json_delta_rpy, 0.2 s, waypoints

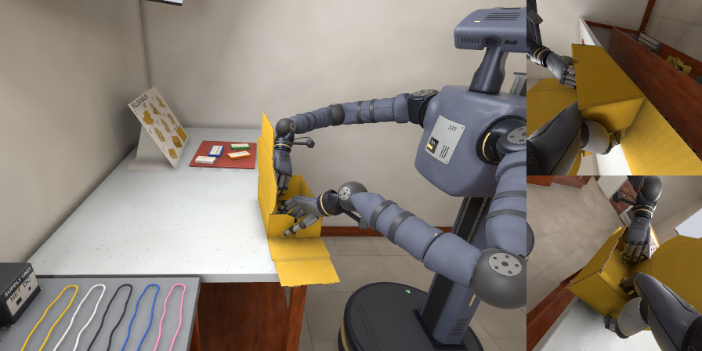R 578 -101 835, 24 4 -97, -8 100 3, 30, tips 16 26 124, 20 72 125, 4 71 125, -13 69 122, -28 70 109. L 568 117 824, 69 15 -71, -14 99 8, 12, tips 13 -40 124, 20 -81 129, 8 -52 122, -12 -65 121, -28 -75 109. Base. Camera 685 813 1326, -5 -90 -43, -100 4 4

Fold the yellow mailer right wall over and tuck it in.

{"right": {"position": {"x": 1.9, "y": -2.1, "z": -4.0}, "rotation": {"roll": -0.2, "pitch": 0.1, "yaw": -0.1}, "grip": 0.22, "thumb": {"thumb_x": 0.0, "thumb_y": 4.1, "thumb_z": -0.8}, "index": {"index_x": 0.0, "index_y": -3.7, "index_z": -0.5}, "middle": {"middle_x": 0.0, "middle_y": -4.0, "middle_z": -0.6}, "ring": {"ring_x": 0.0, "ring_y": -2.2, "ring_z": 0.0}, "little": {"little_x": 0.1, "little_y": -1.2, "little_z": 0.0}}, "left": {"position": {"x": 0.1, "y": 3.9, "z": -13.6}, "rotation": {"roll": 0.6, "pitch": -0.8, "yaw": -0.2}, "grip": 0.01, "thumb": {"thumb_x": 4.2, "thumb_y": -17.0, "thumb_z": -6.9}, "index": {"index_x": 0.0, "index_y": -5.5, "index_z": 0.0}, "middle": {"middle_x": -2.4, "middle_y": 11.6, "middle_z": -6.2}, "ring": {"ring_x": 0.0, "ring_y": -0.1, "ring_z": 0.0}, "little": {"little_x": 0.1, "little_y": -0.1, "little_z": 0.0}}}
